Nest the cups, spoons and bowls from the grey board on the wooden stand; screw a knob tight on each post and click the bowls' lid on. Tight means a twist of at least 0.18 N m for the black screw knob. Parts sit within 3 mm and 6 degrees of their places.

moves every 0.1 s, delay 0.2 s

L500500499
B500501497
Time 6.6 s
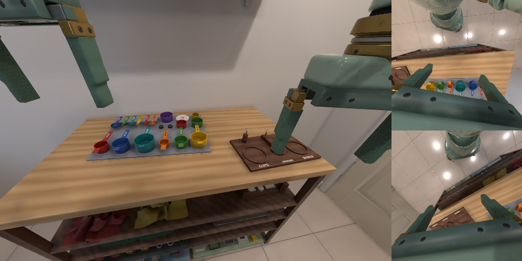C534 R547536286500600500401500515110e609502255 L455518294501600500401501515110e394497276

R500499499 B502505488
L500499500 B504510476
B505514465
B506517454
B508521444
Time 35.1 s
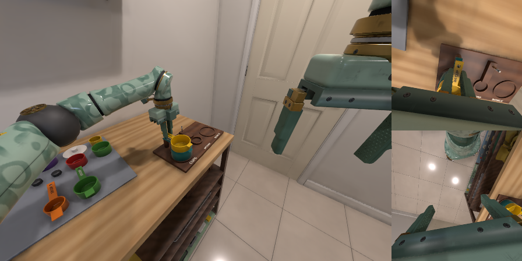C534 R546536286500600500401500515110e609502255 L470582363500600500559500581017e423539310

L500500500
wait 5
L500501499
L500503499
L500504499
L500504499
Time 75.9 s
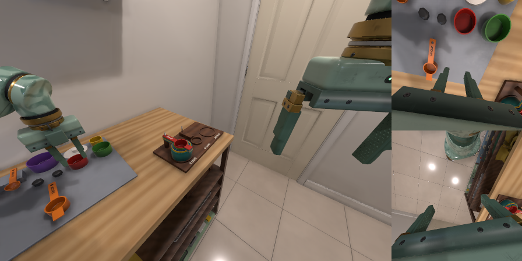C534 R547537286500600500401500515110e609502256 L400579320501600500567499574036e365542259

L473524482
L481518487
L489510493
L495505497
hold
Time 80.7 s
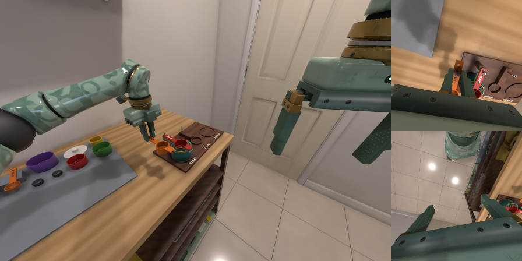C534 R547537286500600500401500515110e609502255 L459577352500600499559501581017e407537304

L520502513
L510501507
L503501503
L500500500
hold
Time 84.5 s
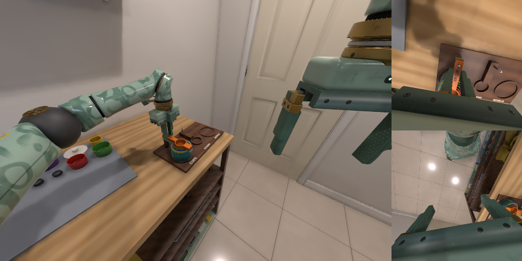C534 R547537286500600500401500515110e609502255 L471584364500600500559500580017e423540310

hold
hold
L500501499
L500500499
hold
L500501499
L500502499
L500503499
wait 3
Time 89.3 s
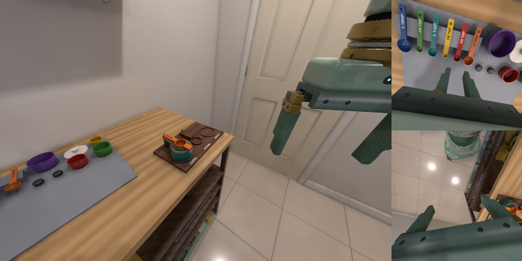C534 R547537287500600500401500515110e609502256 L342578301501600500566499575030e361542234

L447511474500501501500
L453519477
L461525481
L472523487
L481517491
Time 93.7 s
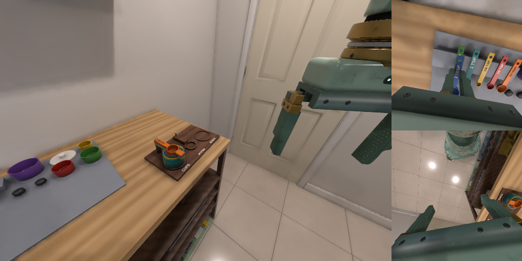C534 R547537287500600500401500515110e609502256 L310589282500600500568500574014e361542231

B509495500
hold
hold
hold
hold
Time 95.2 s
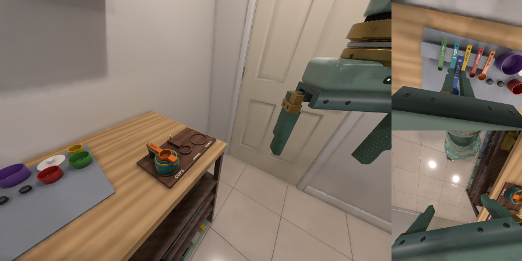C534 R547537287500600500401500515110e609502256 L316575285500600501567499574014e362537231

L556500527500499499500
L557500527500498499500
L557500527
L556500527500499499500e499510522
L556500527500498499500e500511527
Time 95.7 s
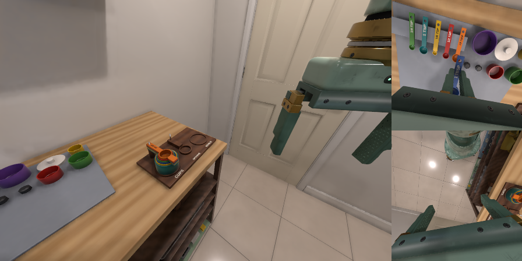C534 R547537287500600500401500515110e609502256 L347572300499600500565501576014e361537233

L557499527
L556500527500499499500
L555500527500499499500
L555500527501498499500
L556499527e513507545
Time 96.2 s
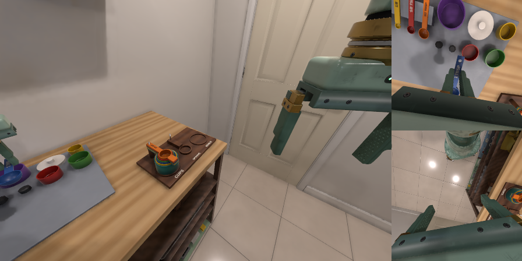C534 R547537286500600500401500515110e609502255 L377572315500600500564501577014e363542251

L555499527500499500500e517501545
L555499527500499500500e520496544
L555500527e523491542
L555499527501499499500e527490542
L555499527501498499500e530492540
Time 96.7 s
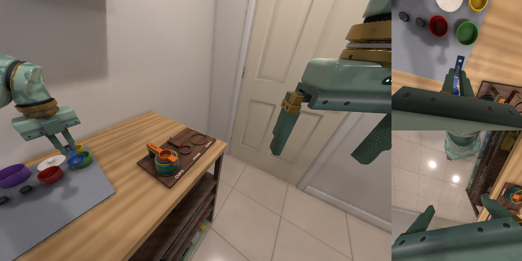C534 R547537287500600500401500515110e609502256 L404572329500600500562501579014e370544271

L556500527e534491539
L555500528500499499500
L554500527500499499500
L555501527501499499500
L555502527
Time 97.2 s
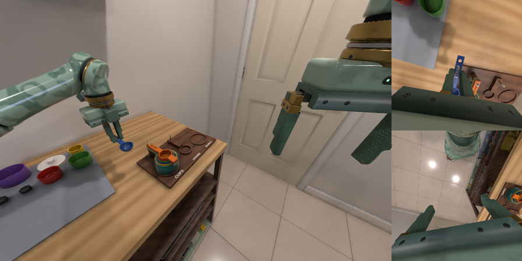C534 R547537287500600500401500515110e609502256 L437572345500600499560501580014e393538296

L555502528
L555503528
L554507527
L544516522
L533525516
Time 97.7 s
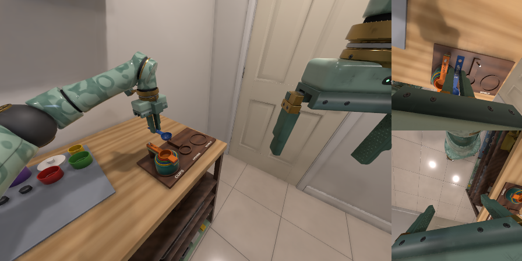C534 R547537287500600500401500515110e609502256 L464573358500600499559501581014e416537308

L518526510
L508521505
L503512502
L501505500
hold
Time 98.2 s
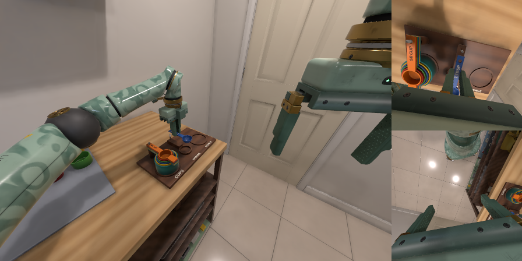C534 R547537287500600500401500515110e609502256 L480584366500600500559500581014e433542312

hold
L499499500
hold
hold
hold
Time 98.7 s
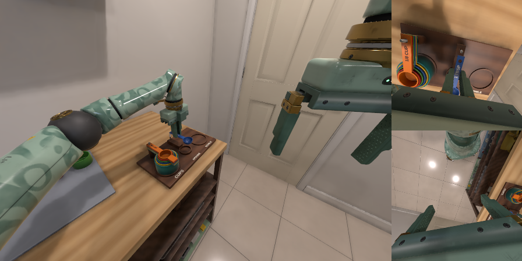C534 R547537287500600500401500515110e609502256 L480585366500600500559500581014e433543312

L499500500500499500500
L497501501
L496501503
L495501503
L496500503
L495501503
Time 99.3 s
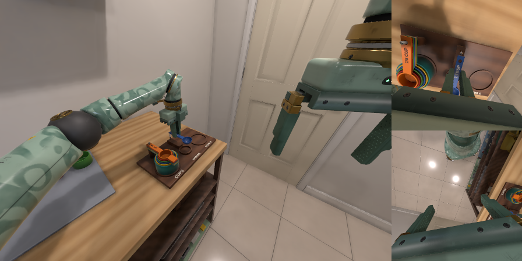C534 R547537287500600500401500515110e609502256 L478585367500600500558500581014e433543312

L495501503
L496501502
L499502500
L500503499
L500504500
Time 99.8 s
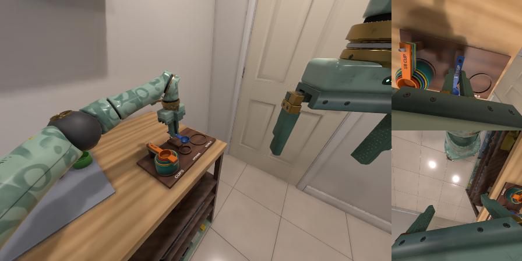C534 R547537287500600500401500515110e609502256 L476586369500600500558500581014e433543312

L500505500
L500505499
L500505499
hold
hold
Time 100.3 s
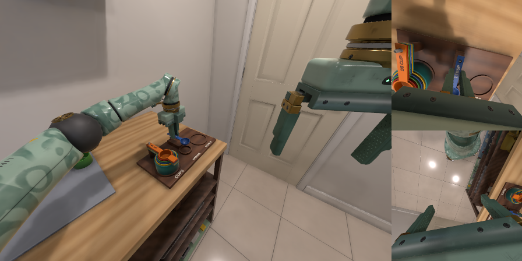C534 R547537287500600500401500515110e609502256 L476589369500600500558500581014e432545312

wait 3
L500500499
hold
L500501499
L500503499
L500504499
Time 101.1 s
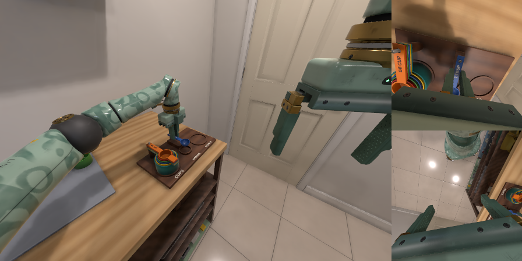C534 R547537287500600500401500515110e609502256 L476590368500600500558500581014e432545312

L500504500
L500504500
L500505499
L500505499
L499504499
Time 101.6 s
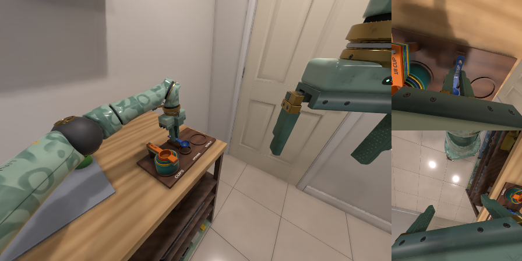C534 R547537287500600500401500515110e609502256 L476592368500600500558500581014e432547312

L500504499
L500504500
L500504500
L500504499
L500503499
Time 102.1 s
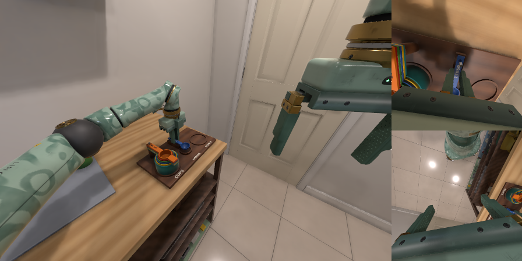C534 R547537287500600500401500515110e609502256 L476595369500600500558500581014e432548312

hold
hold
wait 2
L500499499500500500516
hold
hold
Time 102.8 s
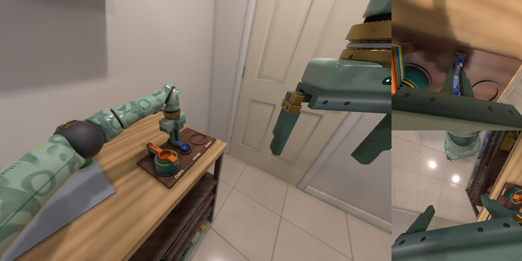C534 R547537287500600500401500515110e609502256 L476596368500600500558500581014e432549312

hold
L500498500
L500487500
L499473499
L496458497
L489452495e492474498
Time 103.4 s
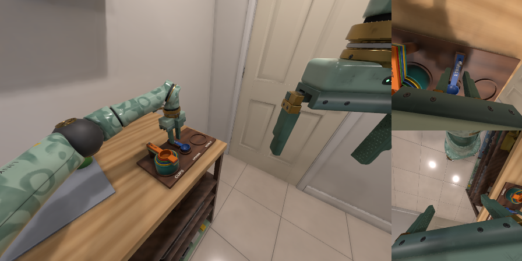C534 R547537287500600500401500515110e609502256 L476590368500600500558500581030e432545312

L471464488e471484495
L452483481e449496489
L442495476e440502483
L440499474499501500500e442504479
L441501475
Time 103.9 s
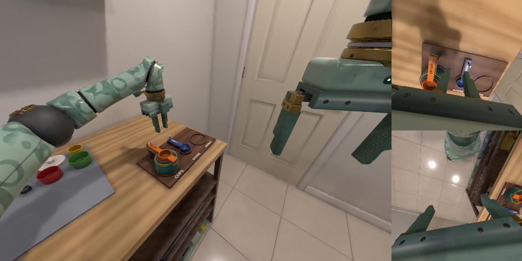C534 R547537287500600500401500515110e609502256 L459576361501600501558499581030e413539307

L442501476499501501500
L441501475499502501500
L441500475
L441501475499502500500
L441501475
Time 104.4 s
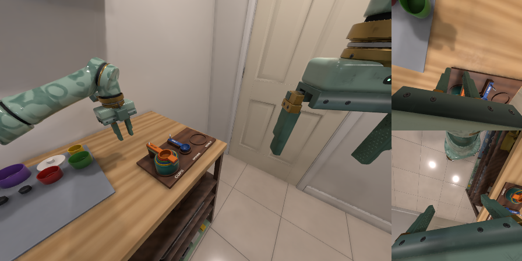C534 R547537287500600500401500515110e609502256 L431576350500600501560499580030e391540295

L442501476500502500500
L441500476
L441500476499501501500
L442500476499502501500
L443501476
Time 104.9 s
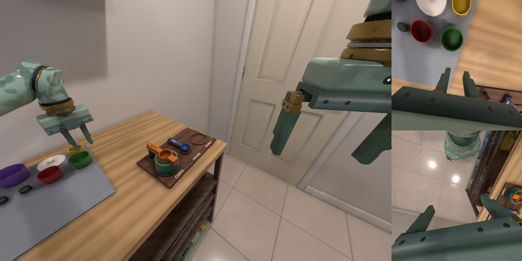C534 R547537287500600500401500515110e609502256 L396576336500600500563499578030e370541271

L442500476500501500500
L443500476500502500500
L442500477
L441500477500501501500
L442501477500501501500
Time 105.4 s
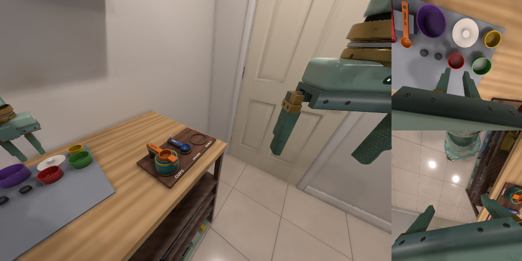C534 R547537287500600500401500515110e609502256 L368576325501600500565499576030e364543257

L444507477500502501500
L447513478
L454521482
L464526486
L474522490
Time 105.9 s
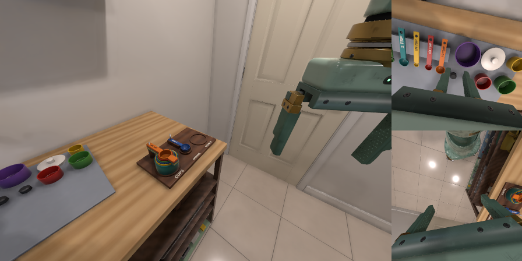C534 R547537287500600500401500515110e609502256 L336582312501600500567499574030e362544247

L483515493
L491508497
L497503499
hold
hold
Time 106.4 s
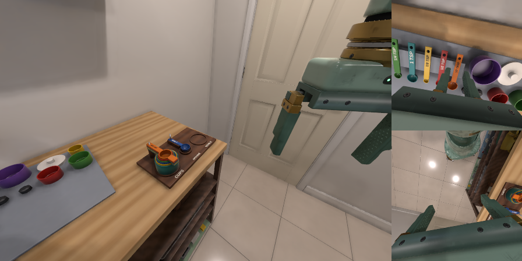C534 R547537287500600500401500515110e609502256 L328590309500600500567500574030e362545245

hold
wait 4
L498504503
L495509506
L495513505
L498514502
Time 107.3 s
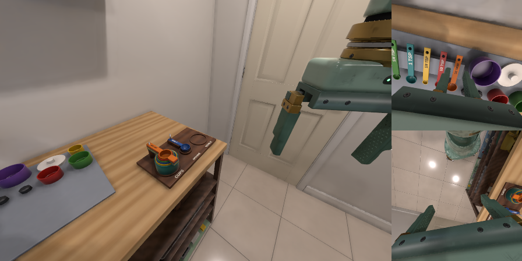C534 R547537287500600500401500515110e609502256 L327591310500600500567500574030e362545246

L499512500500501500500
L500509500
L500505500
hold
L500500499
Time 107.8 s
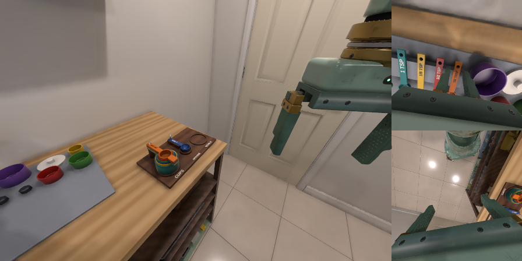C534 R547537287500600500401500515110e609502256 L326597311500600500568500574030e362545248

L500500499500500500470
hold
hold
hold
L500498500
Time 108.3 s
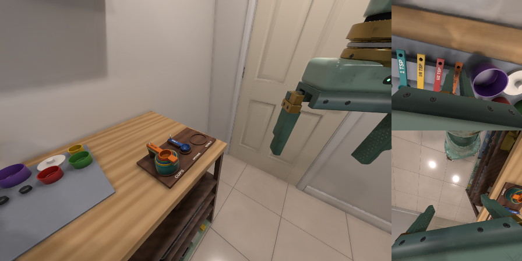C534 R547537287500600500401500515110e609502256 L326598311500600500568500574014e362545248

L500490500
L500481500
L500476500
L500476499
L500484500
L500494500
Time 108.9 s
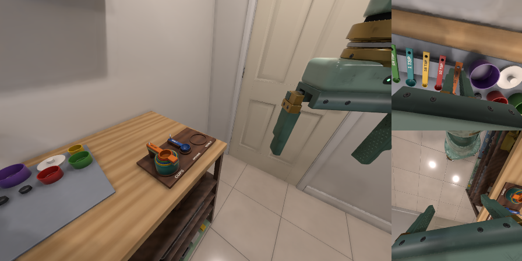C534 R547537287500600500401500515110e609502256 L326588311500600500568500574014e362544249

hold
hold
L500499499
L501497500
L506487502
L513476504501500501500
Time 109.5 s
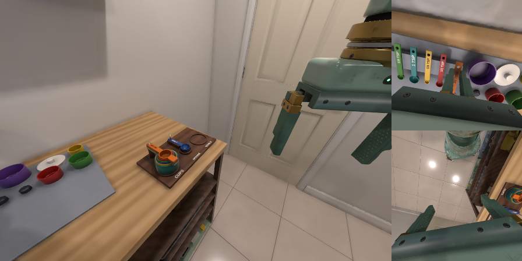C534 R547537287500600500401500515110e609502256 L326587311500600500568500574014e363544250

L527469509
L540469514500499500500
L551480519
L558492522499499499500
L560499522499498499500
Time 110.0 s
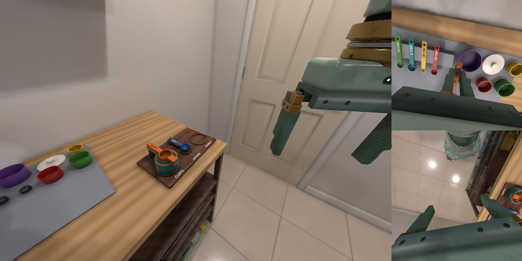C534 R547537287500600500401500515110e609502256 L339574316499600501567500574014e363543251

L561500522
L562500523500498499500
L561500523
L561500523500498499500
L561500523500498499500
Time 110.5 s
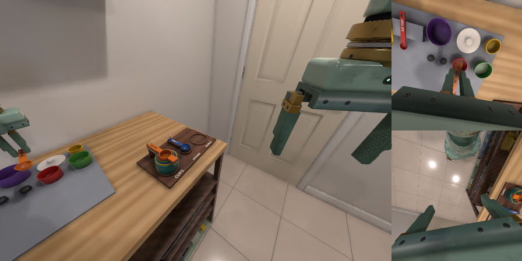C534 R547537287500600500401500515110e609502256 L371573328499600501564500576014e366543262

L561500523500498499500e518496536
L560500522e520494534
L560499522500498499500e523492534
L560500522e528494537
L560500523500498500500e533497538
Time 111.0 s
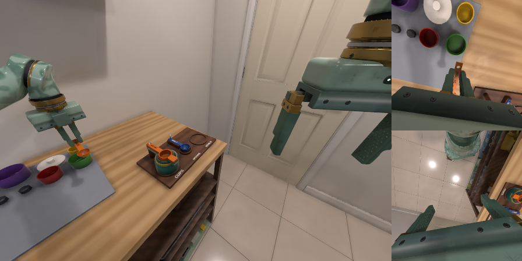C534 R547537287500600500401500515110e609502256 L404573341500600500562500578014e376541280

L561500523500498500500e537494537
L560500523501498499500e539494534
L559500523
L560501523501499500500
L560502523
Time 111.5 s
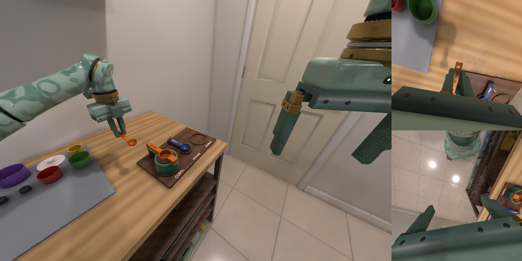C534 R547537287500600500401500515110e609502256 L433573351499600500559501581014e392538296

L560503523
L558505523501500499500
L549514519
L537523515
L522525509
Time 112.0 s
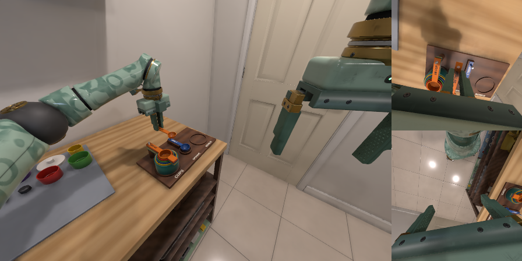C534 R547537286500600500401500515110e609502255 L468575365500600499558501581014e426537310

L511521505
L503513502
hold
L500501500
L500500500
